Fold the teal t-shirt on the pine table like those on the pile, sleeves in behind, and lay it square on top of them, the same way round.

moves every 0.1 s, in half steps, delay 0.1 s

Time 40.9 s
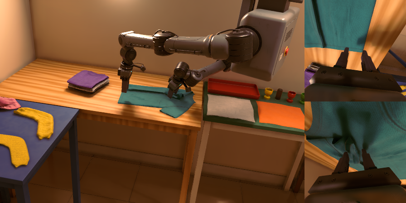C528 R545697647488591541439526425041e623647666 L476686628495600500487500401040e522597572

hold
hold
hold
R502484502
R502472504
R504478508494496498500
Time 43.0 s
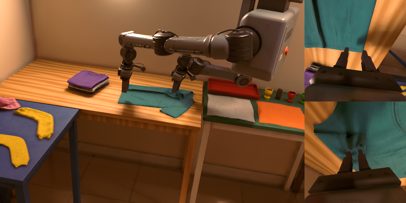C528 R549693652488598517452510413022e643660647 L476686628495600500488500401040e522597572

R500500500500500500500e505504482
R502500502496498500488e503508470
R510500512488492498500e503510452
R514500514486492498500e502508448
R510500508e499504464
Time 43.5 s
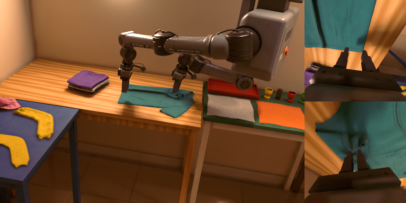C528 R551693654488599511455505411010e644662639 L476686628495600500488500401040e522597572

Re497502476
hold
R500500500500500500491e493502480
R504500504496496498500
R508500508492494498500
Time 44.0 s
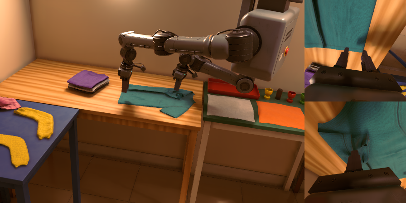C528 R552693655489599509456503410000e643663631 L476686628495600501487500401040e522597572

R508500508494496500500
R504500504498498500500
hold
hold
R498508508498500498500
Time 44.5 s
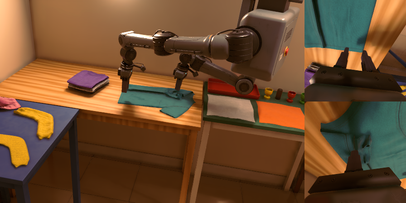C528 R553693656489599505459500409000e642663627 L476686628495600500488500401040e522597572

R498514516
R498516516498498498500
R500518514498498496500
R500520508
R498520504496500498500
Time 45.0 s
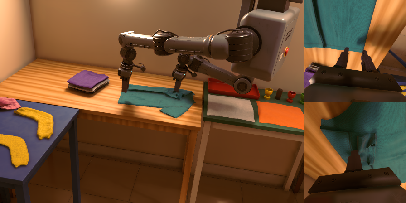C528 R553697659492600503460500408000e640663627 L476686628495600500488500401040e522597572

R500520502494498498500
R500518500494498500500
R500514500
R500510500498500500510
R500504496
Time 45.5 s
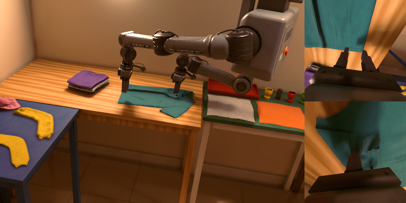C528 R552701660493600499461496408000e638663626 L476686628495600500488500401040e522597572

R498502492498500500519
R496502490
R496502490500500500513
R496502490
R496502490500500500510
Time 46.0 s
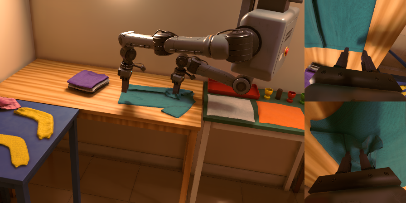C528 R551701658492600498461495408029e638663625 L476686628495600500488500401040e522597572

R496502488
R496502488500500500509
R496502488
R496502490500500500510
R496502490
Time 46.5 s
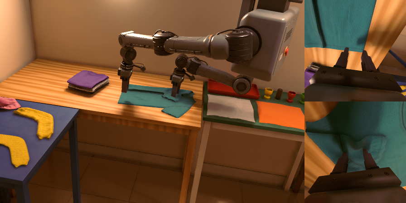C528 R550701655492600499461496408053e638663625 L476686628495600501488500401040e522597572

R496502490498500500509
R496502488
R496502488500500500510
R496502488
R496502490500500500509
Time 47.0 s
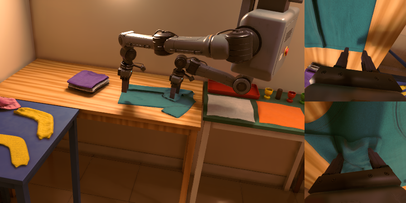C528 R549701652493600499461496408076e637662625 L476686628495600500488500401040e522597572

R496502490
R496502490498500500510
R496502488
R496502490
hold
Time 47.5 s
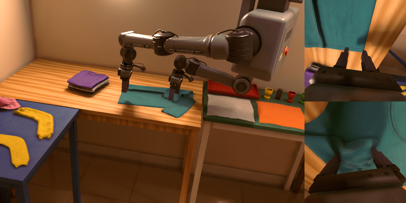C528 R548701650493600498461496408094e637662625 L476686628495600501488500401040e522597572

hold
hold
R498490496500500504500 L500502498500500500487
R498478494502500506500 L500504496
R498474494502502508500 L500504496
R496474492504502508491 L500504496
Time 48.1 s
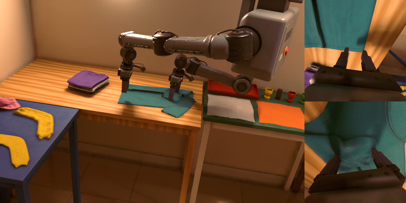C528 R548699649491600499461496408094e638663625 L476686628495600500488500401040e521597572

R495480482504506504500 L500506496
R495484470502510500478 L498508494
R491484456502512498500 L498508494
R490486444502512498464 L498508494500500498500
R488490434502512498500 L498508494
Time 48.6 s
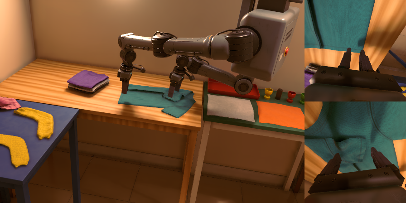C528 R546693642488599503455497411085e639663627 L476688626495600501488500401027e520598570

R488494430502514498475 L500508494
R488498432502512498500 L500508494
R488498436500508496489 L498508492
R488500440498506496500 L500508494
R488502442496506496493 L500508494
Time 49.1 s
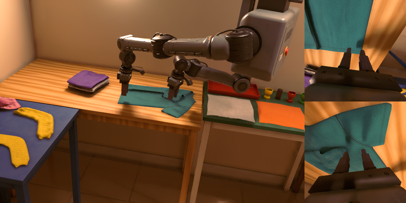C528 R543692624491599506445500416035e634662629 L476690625496600501488500401027e520600569

R492504446496504496500 L500508494
R492506448496504498500 L500508494500500498500
R491508454498504498500 L498506496
R491506460498504498500 L498504498
R493506468498502498500 L500504498
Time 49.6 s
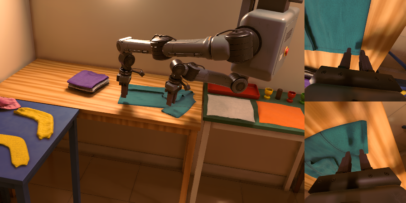C528 R540693609495600504441500419028e629660625 L476692623497600500488500401027e520601568

R497506474498502498500 L500504496
R498502484
hold
hold
hold
